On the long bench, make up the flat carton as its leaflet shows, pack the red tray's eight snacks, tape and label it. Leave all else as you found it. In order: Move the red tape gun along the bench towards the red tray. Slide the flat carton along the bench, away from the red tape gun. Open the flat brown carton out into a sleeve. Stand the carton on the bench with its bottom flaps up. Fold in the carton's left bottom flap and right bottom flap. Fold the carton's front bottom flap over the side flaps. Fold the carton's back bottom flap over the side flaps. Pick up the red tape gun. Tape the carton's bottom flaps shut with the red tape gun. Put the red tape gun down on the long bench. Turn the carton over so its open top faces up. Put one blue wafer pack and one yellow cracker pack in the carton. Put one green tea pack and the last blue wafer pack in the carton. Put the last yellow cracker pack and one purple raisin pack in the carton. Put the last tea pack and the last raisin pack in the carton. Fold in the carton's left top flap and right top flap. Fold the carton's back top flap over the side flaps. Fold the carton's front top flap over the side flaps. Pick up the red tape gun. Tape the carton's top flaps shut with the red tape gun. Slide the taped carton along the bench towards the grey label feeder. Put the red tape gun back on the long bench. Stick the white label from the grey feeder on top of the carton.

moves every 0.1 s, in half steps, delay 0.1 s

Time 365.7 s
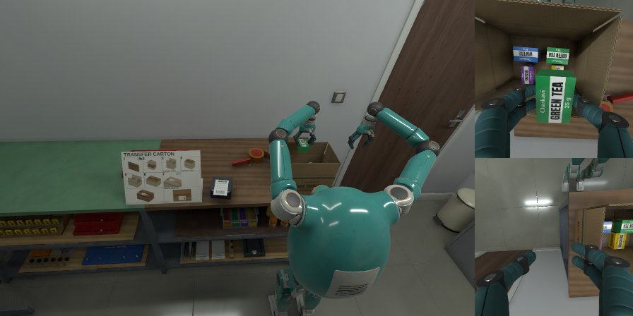C541 R680716527500600500400500492055t500464646i512535646m488535647e727679472 L604725537500600500400500492047t500533646i512469646m488469646e554678483

L487594513e480540509
R501500498 L488596511e485546509
L491592508e491548508
L495580503e495542506
L498572499e497536503
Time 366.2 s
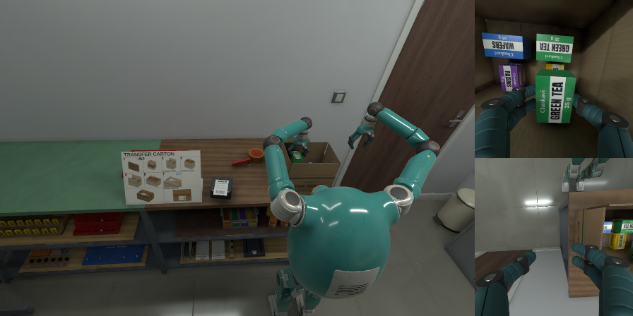C541 R680716527500600500400500492055t500464646i512535646m488535647e727679472 L601751540500600501400500492047t500533646i512469646m488469646e549690485

L501560498e500530503
L500548500
L499536502
L500524500
L501512498
